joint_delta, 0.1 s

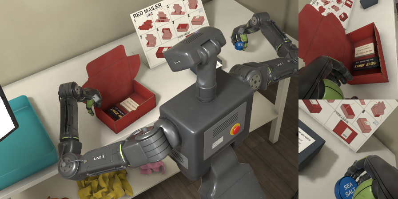R joints -18 70 32 81 79 -63 -15, 401 -630 115, 0 1 -100, 100 -10 0, 47, tips 16 14 124, 21 75 125, 4 77 125, -13 69 122, -27 71 109. L joints 54 42 -40 97 79 -81 -23, 507 169 163, 0 0 -100, -46 89 0, 34, tips 15 -22 125, 21 -71 125, 4 -71 125, -13 -72 121, -27 -74 109. Torso joints 415. Base. Camera -654 700 1391, 59 -41 -69, -64 -76 -9

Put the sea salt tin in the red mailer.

R498510476559533498482485t501526495i500485497m501489498r500498499l500500500 L500500500500500500499499t500500500i500500500 B500500500
